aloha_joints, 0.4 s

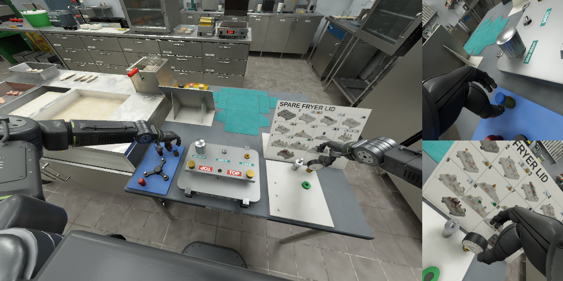R joints 87 72 -108 94 65 -36 37, 553 -402 931, 0 0 -100, 100 1 0, 61, tips 12 3 104, 20 76 105, 5 76 105, -8 33 56, -18 33 50. L joints 90 61 -123 99 70 -22 20, 528 276 880, 0 0 -100, -86 51 0, 35, tips 13 -15 104, 20 -63 105, 5 -63 105, -8 -34 55, -18 -33 50. Torso joints 770. Base. Camera 130 13 1437, 64 12 -76, 18 -98 0
[1.570, 1.069, -2.139, 1.720, 1.227, -0.376, 0.348, 0.44, 0.013, -0.015, 0.104, 0.020, -0.063, 0.105, 0.005, -0.063, 0.105, -0.008, -0.034, 0.055, -0.018, -0.033, 0.050, 1.514, 1.253, -1.888, 1.639, 1.126, -0.626, 0.644, 0.75, 0.012, 0.003, 0.104, 0.020, 0.076, 0.105, 0.005, 0.076, 0.105, -0.008, 0.033, 0.056, -0.018, 0.033, 0.050, 0.770, 0.000, 0.000, 0.000]

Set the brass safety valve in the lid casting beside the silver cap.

[1.411, 1.008, -2.098, 1.617, 1.087, -0.291, 0.454, 0.44, 0.013, -0.015, 0.104, 0.020, -0.064, 0.105, 0.005, -0.064, 0.105, -0.009, -0.034, 0.055, -0.018, -0.032, 0.050, 1.514, 1.254, -1.888, 1.639, 1.126, -0.626, 0.644, 0.75, 0.012, 0.002, 0.104, 0.020, 0.076, 0.105, 0.005, 0.076, 0.105, -0.008, 0.033, 0.056, -0.018, 0.033, 0.050, 0.770, 0.000, 0.000, 0.000]
